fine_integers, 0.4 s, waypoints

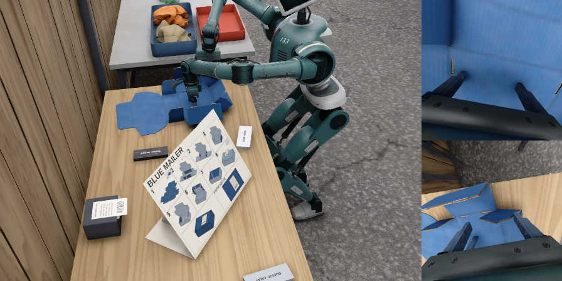R 439 -135 90, 14 0 -99, -99 0 -14, 91. L 537 27 15, 1 0 -100, 2 -100 0, 109. Base. Camera 698 1654 1086, -11 -78 -62, -98 18 -5
43880,-13505,9001,-21437,21463,-1533,9135,53722,2653,1482,-31412,-314,-175,10920,0,0,0

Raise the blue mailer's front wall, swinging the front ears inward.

49814,-13364,8595,-21963,21964,-529,8983,53574,2761,-298,-31175,-175,-36,11000,15,-24,0
